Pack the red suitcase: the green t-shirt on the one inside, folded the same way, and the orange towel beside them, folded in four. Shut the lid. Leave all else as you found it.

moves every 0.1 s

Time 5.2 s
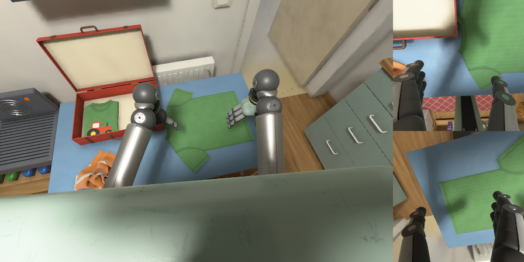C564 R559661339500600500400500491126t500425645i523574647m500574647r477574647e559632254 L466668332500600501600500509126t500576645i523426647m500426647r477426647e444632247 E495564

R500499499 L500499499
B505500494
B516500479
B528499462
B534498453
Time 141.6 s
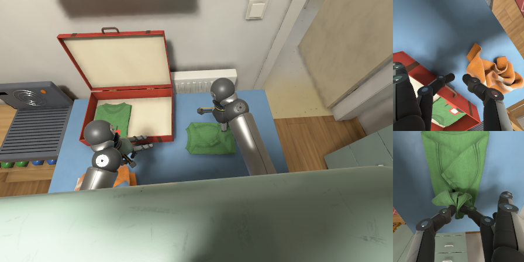C564 R533668337514599501493500600003t500487645i523585642m500508647r477578645e560632257 L438668299500600500428500430014t500517645i523400631m500485647r477398629e426629214 E495564

R477510499500500496500
R478510499500500496500
R480512499500500495500
R481513499501500495500
R483514499501500496500
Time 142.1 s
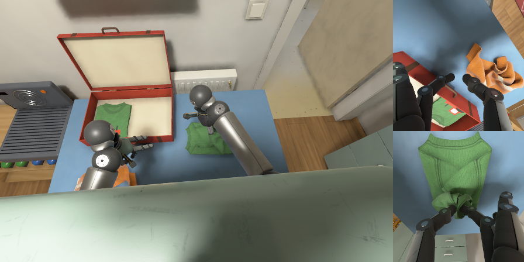C564 R521675337524597502493500600003t500487645i523585642m500508647r477578645e561630264 L438668299500600500428500430014t500517645i523400631m500485647r477398629e426629213 E495564

R484515498500500496500 L501499499
R485514499500500496500
R487514499501500497500
R488513499501500497500
R489513498500500496500
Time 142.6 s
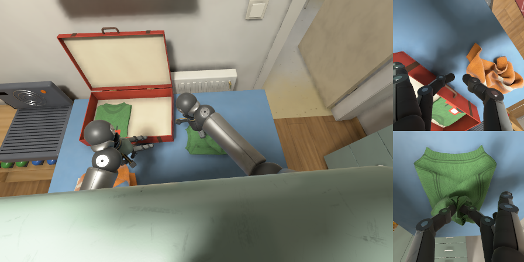C564 R514683337531595502493500600003t500487645i523586642m500508647r477578645e558628270 L438668299500600500428500430014t500517645i523400631m500485647r477398629e426629213 E495564

R491512499501500496500
R492512499501499496500
R493511499500499497500
R494509499500500497500
R496505499
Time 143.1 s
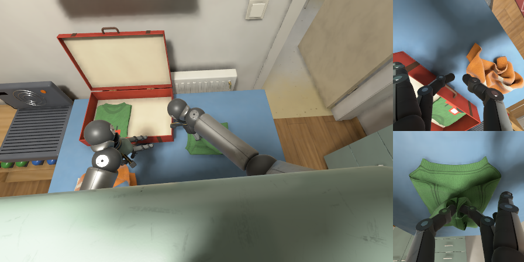C564 R510689337538593503492500600003t500487645i523586642m500508647r477578645e554626275 L438668299500600500428500430014t500517645i523400631m500485647r477398629e426629213 E495564

hold
hold
hold
hold
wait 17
R500501499
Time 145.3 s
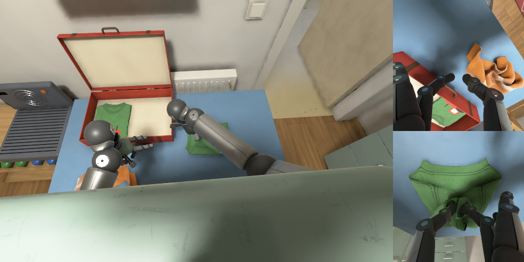C564 R510689337538593503492500600003t500487645i523586642m500508647r477578645e554625275 L438668299500600500428500430014t500517645i523400631m500485647r477398629e426629213 E495564

R499502499
R498502499
R498502499
hold
hold
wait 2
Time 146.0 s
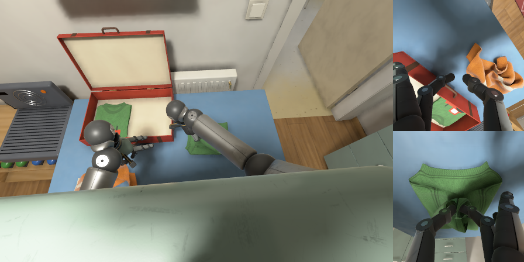C564 R509691337538593503492500600003t500487645i523586642m500508647r477578645e553625276 L438668298500600500428500430014t500517645i523400631m500485647r477398629e426629213 E495564

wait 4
Ri500503498m500480490
Rt500505497i500504497m500490494r500505498
Rt500488500i500508494m500511499r500516491
Rt500475500i500514489m500528500r500518489
Rt500473500i500513490m500531501r500519487
Rt500481500
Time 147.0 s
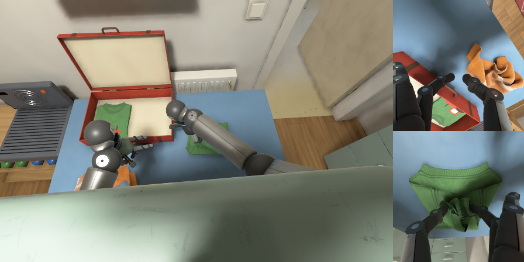C564 R509691337538593503492500600049t500466645i523595636m500533647r477598633e553625276 L438668298500600500428500430014t500517645i523400631m500485647r477398629e426629213 E495564

Rm500510500
Ri500504497m500503500
Rt500499500r500501499
Ri500504497
Ri500504496
Ri500504496
hold
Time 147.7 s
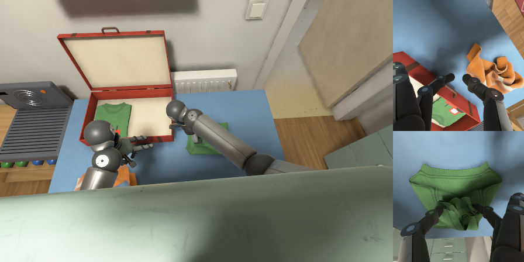C564 R509691337538593503492500600060t500461645i523599633m500538647r477603629e553625276 L438668298500600500428500430014t500517645i523400631m500485647r477398629e426629213 E495564

hold
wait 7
R501495500500500502500
R502490500500500504500
R503486499500500505500
R504485499500500505500
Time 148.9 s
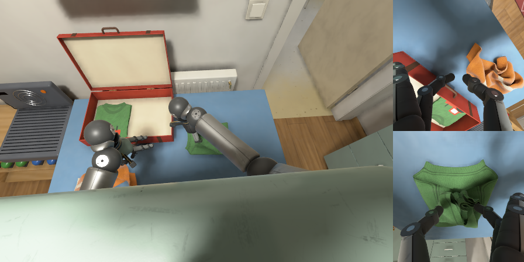C564 R509686337532595503492500600060t500461645i523599633m500538647r477603629e555626273 L438668298500600500428500430014t500517645i523400631m500485647r477398629e426629213 E495564

R504485499500500506500
R505486499499500506500
R510485500499500506500
R515485501499500507500
R520487501500500507500
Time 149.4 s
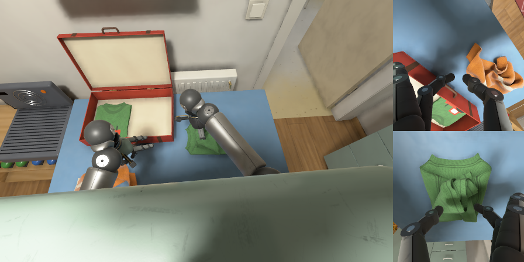C564 R514679337520598501492500600060t500461645i523599633m500538647r477603629e557629267 L438668299500600500428500430014t500517645i523400631m500485647r477398629e426629213 E495564

R522490501500500507500
R523494500500500506500
R522497500499500506500
R521499501499500505500
R521500501500500504500
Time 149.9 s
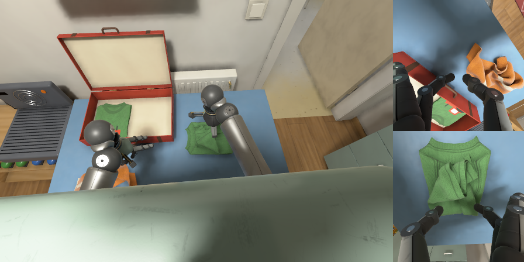C564 R525677338509600500492500600060t500461645i523599633m500538647r477603629e558631258 L438668299500600500428500430014t500517645i523400631m500485647r477398629e426629214 E495564

R520500501500500504500
R519500500500500504500
R517499500500500504500
R516499500500501503500
R515499501500501503500
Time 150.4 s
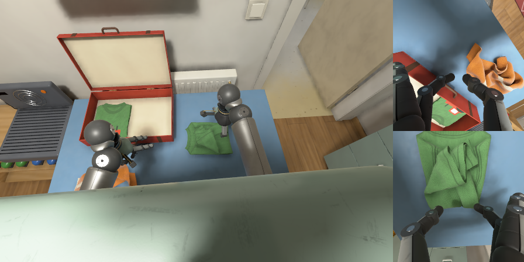C564 R535677339502600500493500600060t500461645i523599633m500538647r477603629e557632253 L438668299500600500428500430014t500517645i523400631m500485647r477398629e426629214 E495564

R513500501500500502500
R507500500
R503499499500500500500
hold
hold
hold
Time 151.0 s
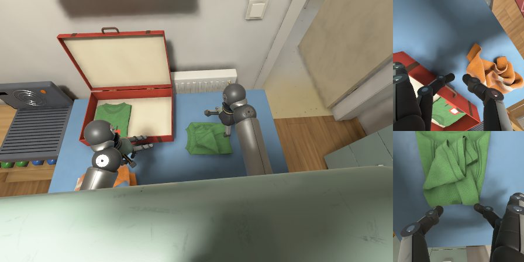C564 R537677339500600500493500600060t500461645i523599633m500538647r477603629e556632252 L438668299500600500428500430014t500517645i523400631m500485647r477398629e426629214 E495564

Rt500495501i500501499m500504501r500497503
Rt500485503i500493505m500515502r500488509
Rt500475502i500486509m500525501r500479514
Rt500472500i500480511m500526500r500476514
Rt500476497i500488506m500522497r500482509
Ri500495501m500513498
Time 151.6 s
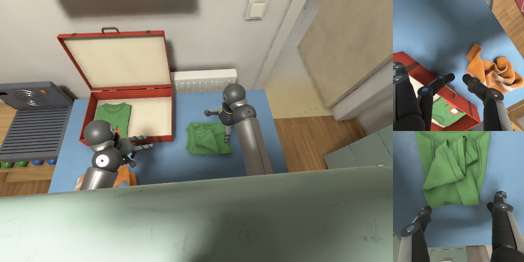C564 R537677339501600500493500600111t500436647i523578646m500565649r477581644e556632252 L438668299500600500428500430014t500517645i523400631m500485647r477398629e426629214 E495564

Rt500491498i500502498
Rt500496499
R500500499t500502500i500498500m500499500r500498501
R496500498t500505500i500493500m500495500r500494500
R492501497i500490500m500492500
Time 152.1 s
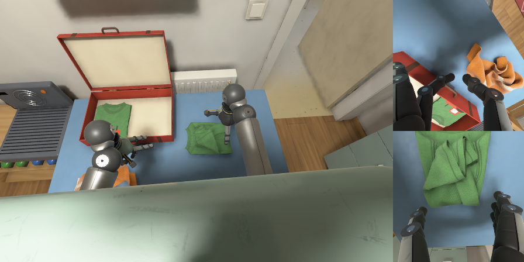C564 R537677339501600500493500600126t500428646i523573647m500572647r477572647e556632252 L438668299500600500428500430014t500517645i523400631m500485647r477398629e426629214 E495564

R490503497t500504500i500494500m500496500r500496500
R489504496i500497500m500496500r500495500
R487505496t500503500i500497500m500497500
R487506496
R487507496i500501500m500501500r500501500
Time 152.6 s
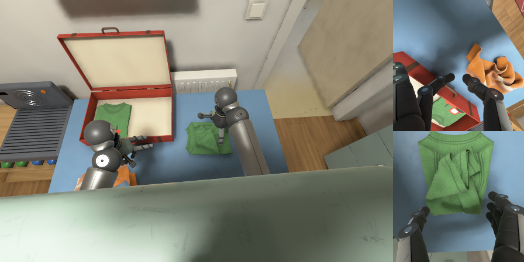C564 R530680337501600500493500600114t500433646i523564647m500564647r477564647e556632252 L438668299500600500428500430014t500517645i523400631m500485647r477398629e426629214 E495564

R487508496t500503500i500499500m500499500r500498500
R489509497t500499500i500500499m500500499r500499500
R490510498t500499500i500501500m500501500r500501500
R492511498t500506501i500498501m500498501r500498501
R494512498t500501499i500499500m500499500r500500499
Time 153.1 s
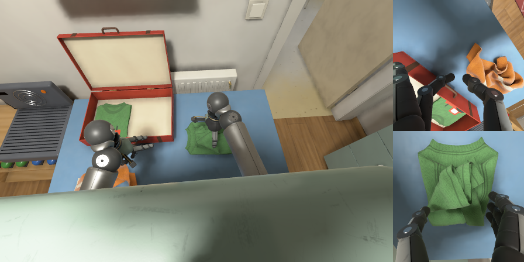C564 R524685336501600500493500600114t500434646i523565647m500565647r477564647e557632253 L438668299500600500428500430014t500517645i523400631m500485647r477398629e426629214 E495564

R495513498i500499500m500499500
R496513498r500501499
R497512499r500501500
R498512499
R499510499
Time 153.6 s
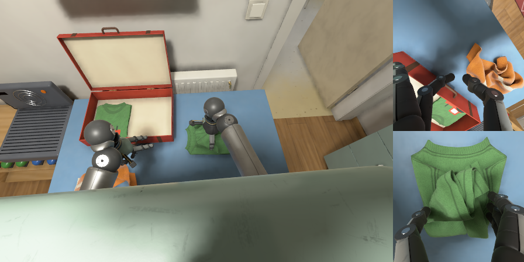C564 R522692336501600500493500600112t500434645i523564647m500563647r477564646e558632254 L438668299500600500428500430014t500517645i523400631m500485647r477398629e426629214 E495564

R499509499
R499505499
hold
hold
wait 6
R501502499
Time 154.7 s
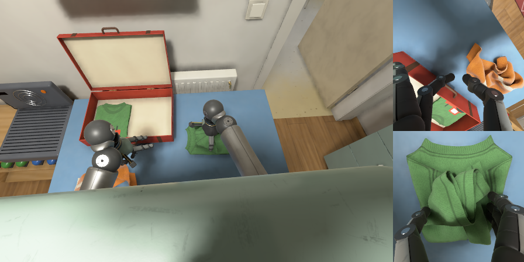C564 R521695336500600500493500600112t500434645i523564647m500563647r477564646e558632254 L438668299500600500428500430014t500517645i523400631m500485647r477398629e426629214 E495564

R501503500
R501504500
R500503499
R500502499
hold
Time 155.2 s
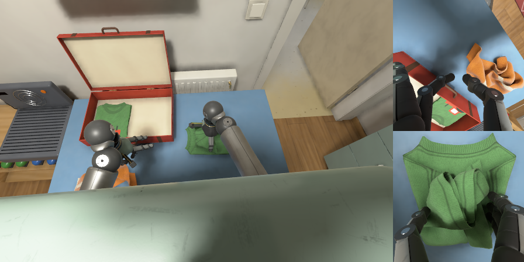C564 R521697336500600500493500600112t500434645i523564647m500563647r477564646e558632254 L438668299500600500428500430014t500517645i523400631m500485647r477398629e426629214 E495564

hold
hold
Rt500501500
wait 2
R501501499
R501502499
Rt500500501
hold
Rm500500499
hold
Rm500501499
